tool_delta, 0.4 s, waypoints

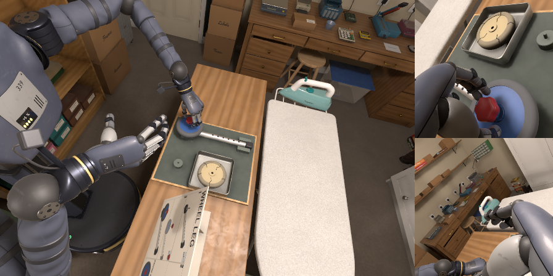R -113 398 296, 6 27 96, 100 -7 -4, 96, tips 15 -12 123, 21 106 124, 4 106 125, -13 107 122, -28 104 102. L 11 777 598, 0 100 0, -68 0 74, 45, tips 15 -17 124, 23 -76 125, 6 -77 125, -10 -40 66, -22 -39 59. Camera 888, 10 83 54, 99 -11 0

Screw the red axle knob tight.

R500500500 L501499500500501445501t500500500i500500500m500500500r500500500l500500500
